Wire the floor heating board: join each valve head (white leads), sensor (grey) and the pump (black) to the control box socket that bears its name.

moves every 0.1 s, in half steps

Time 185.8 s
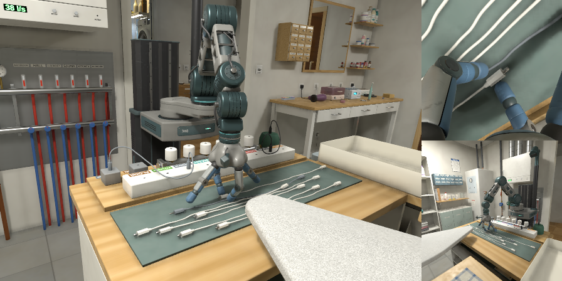C516 R516598437500600500442500582018t500481658i624500638m500518658r376500638e506477481

Rt500506500m500495500
Rt500504498i499500501m500497498
Rt500505498i495500505m500495498r503500503
Ri493500506m500495498r504500504
Rt500503499r505500504
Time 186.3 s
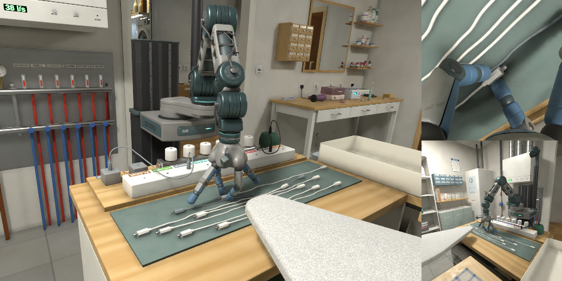C516 R516599437500600500442500582009t500485657i619500643m500513656r379500641e506477481

Rr504500503
Ri497500503r503500503
Ri496500503r506500504
Ri497500502
Ri499500500r503500502
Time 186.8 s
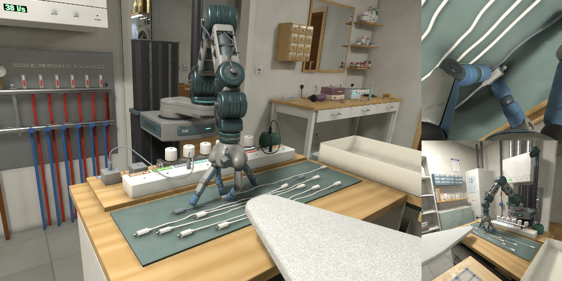C516 R516599437500600500442500582009t500485657i614500647m500513657r387500647e506477481

R498498501i499500501r502500502
R498490501i498500501
R500476500
R498464497i499500500r499500499
R480454480i499500500r497500497
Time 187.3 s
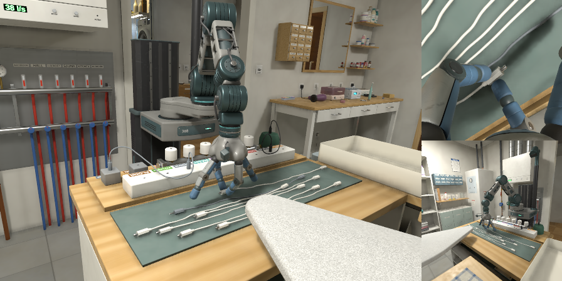C516 R515593437500600500442500582008t500486657i612500648m500513657r387500648e506475484

R456448462
R440438453r502500501
R437432460
R443426487503502501500
R454426518506506501500
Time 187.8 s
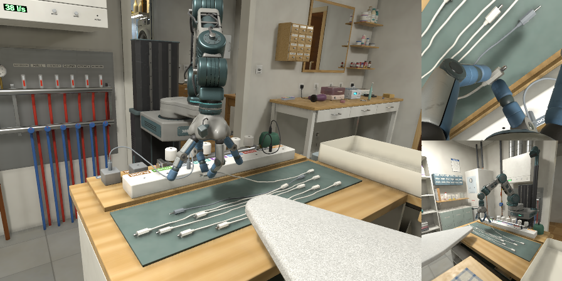C516 R501577429500600500443500582008t500486657i611500648m500513657r388500647e497470487

R474440555512514504500
R494460581519524507500
R507476594524530508500
R514488594528534510500
R515506591530538513500
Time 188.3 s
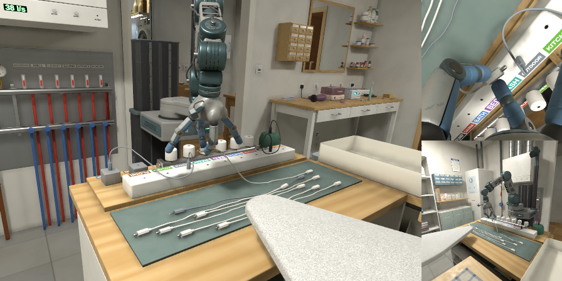C516 R500567451496598519465481592008t500486657i611500648m500513657r388500648e498464498

R516526583529536515500
R513550559522526512500
R506566534514516507500
R503562515e515528468
R502550506
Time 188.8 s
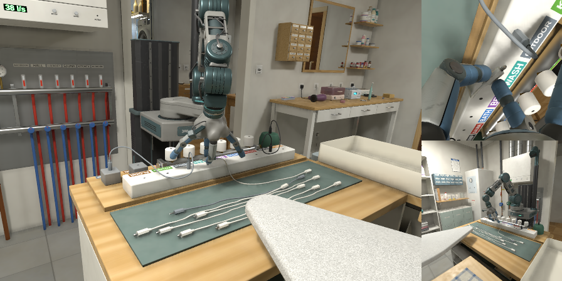C516 R502580462494594534483465592008t500486657i611500648m500513657r388500648e502469493

R502534503
R498526501
R498518501
R499512506499500503500
R501508504497498509500
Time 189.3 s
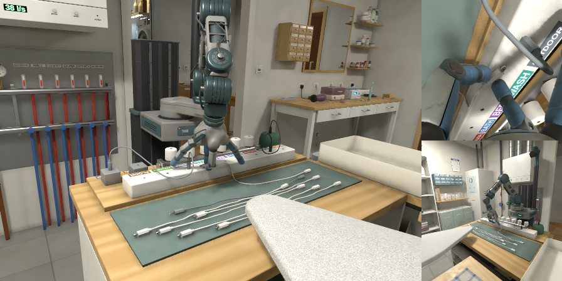C516 R502586463493594534484466592008t500486657i611500648m500513657r388500648e503471490

R502510503496494519500
R505510504495488529500
R506510506494486538500
R506510506493484543500
R506510506492482546500
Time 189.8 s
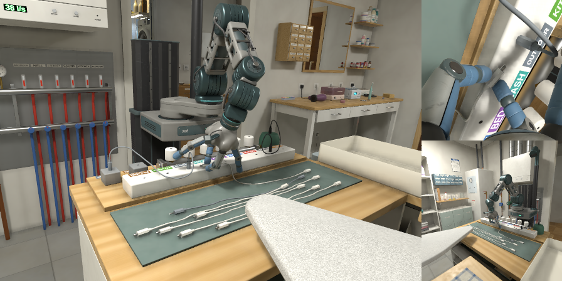C516 R502586463462589526484466593009t500487656i611500648m500515657r388500648e516474491

R506508506493482543500e584542507
R503508505492486539500e575544508
R501508504495492525500
R499504503
R497494499
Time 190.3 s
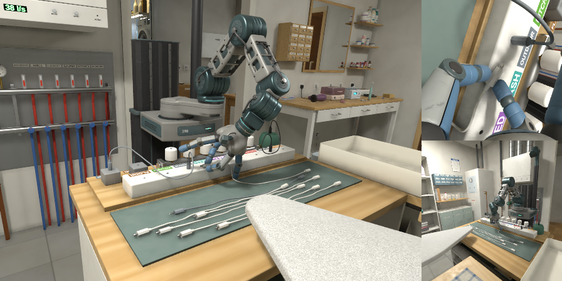C516 R503587464441579519484466592010t500486657i611500648m500514657r388500648e530482493

R499484498
hold
R502494499
hold
hold
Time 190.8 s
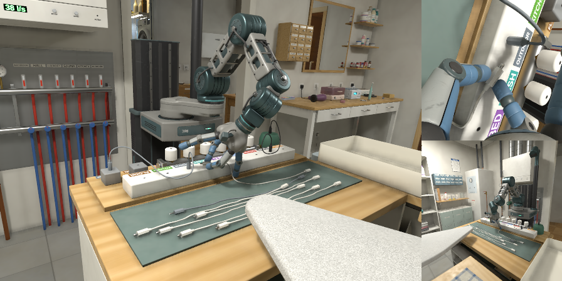C516 R503584463441579519484466593010t500486657i611500648m500514657r388500648e529481493

hold
R500464500502498499500t500505497i499500501m500492496r502500502
R500428500506496494500i497500502r506500504
R498416504514490481500t500506498i496500503m500491496r507500505
R496424508526482471500t500505498i494500504
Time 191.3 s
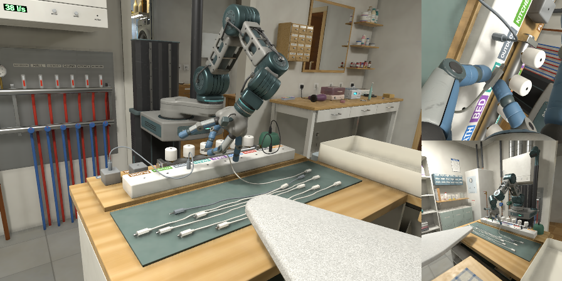C516 R503571464448582521475461589009t500486657i608500650m500514657r394500652e525474498

R495440511534478461500i494500504r504500502
R496458512535474455500i493500504r501500500
R494470513533472452500i493500504r501500500
R494476513532472450500r503500502
R494480513529472450500r505500502
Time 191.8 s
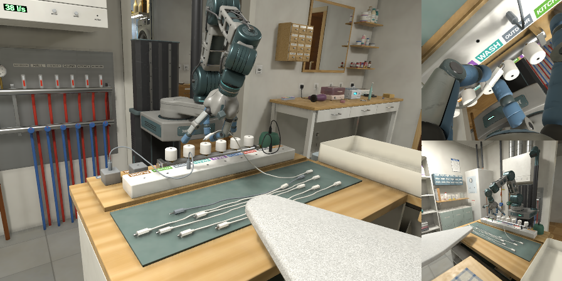C516 R503562468476590537438457565009t500486657i599500655m500514657r398500654e509465502

R494484513526472449500
R494490513524472446500
R494498513523472444500i499500500r502500501
R494512513517474443500
R494530513514476445500
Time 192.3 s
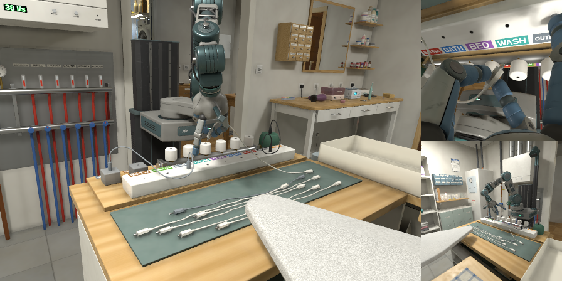C516 R503562472507586551409484539009t500486657i597500656m500514657r402500656e497465499

R495560511512482456500
R497582507507490471500
R499582503503496486500
R499564503
R498536501499500498500
